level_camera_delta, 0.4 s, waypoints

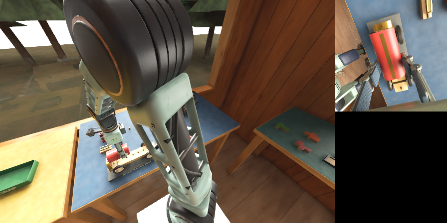R -237 531 311, 1 100 1, -46 -1 89, 51. Base. Camera 677, 0 65 76, 100 0 0

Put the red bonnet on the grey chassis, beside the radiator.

R499536500500501500488
